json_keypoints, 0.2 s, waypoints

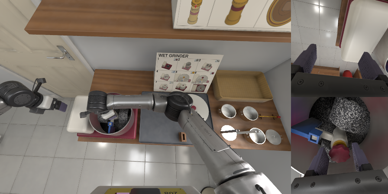R 358 190 1078, 0 0 -100, 86 52 0, 54. L 370 459 1132, 0 0 -100, -5 -100 0, 94. Base. Head 0 69. Camera 216 0 1672, 36 0 -93, 0 -100 0
{"right": {"points": [357.9, 189.9, 1198.2, 327.0, 170.7, 1078.1, 389.9, 208.8, 1078.3]}, "left": {"points": [370.4, 459.6, 1251.5, 367.7, 402.6, 1131.6, 373.0, 516.2, 1131.4]}, "base": [0.0, 0.0, 0.000], "head": [0.000, 1.200]}

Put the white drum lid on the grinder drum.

{"right": {"points": [359.9, 180.0, 1216.2, 329.0, 160.7, 1096.1, 391.9, 198.8, 1096.3]}, "left": {"points": [370.5, 459.5, 1251.6, 367.8, 402.5, 1131.7, 373.1, 516.1, 1131.5]}, "base": [0.1, 0.1, 0.000]}
